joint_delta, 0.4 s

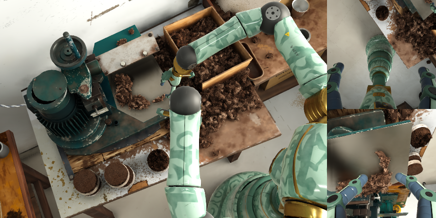R joints 107 49 -119 95 95 -44 -86, 486 -170 254, 35 29 -89, -63 78 0, 32, tips 0 -22 97, 0 21 97. L joints 126 20 -93 92 -59 97 -17, 358 4 465, 0 0 -100, 0 -100 0, 83, tips 0 50 96, 0 -49 97. Torso joints 410. Camera 264 283 1341, 17 -33 -93, -94 -33 -6

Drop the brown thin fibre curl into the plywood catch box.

R482486500486492513504499i500500500
